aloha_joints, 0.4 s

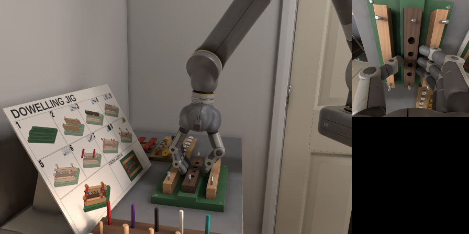R joints -11 29 -23 120 12 35 -12, 530 -81 926, 7 -3 -100, 91 -40 7, 34, tips 0 -29 176, 30 28 178, 0 28 178, -30 27 178. Torso joints 798. Base. Camera 743 673 1243, -20 -95 -23, -98 20 2
[-0.192, 0.505, -0.408, 2.098, 0.203, 0.615, -0.217, 0.22, 0.000, -0.029, 0.176, 0.030, 0.028, 0.178, 0.000, 0.028, 0.178, -0.030, 0.027, 0.178, 0.798, 0.000, 0.000, 0.000]

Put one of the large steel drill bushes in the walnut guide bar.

[-0.209, 0.473, -0.430, 2.094, 0.166, 0.656, -0.208, 0.23, 0.000, -0.030, 0.176, 0.030, 0.028, 0.178, 0.000, 0.028, 0.178, -0.030, 0.028, 0.178, 0.798, 0.000, 0.000, 0.000]
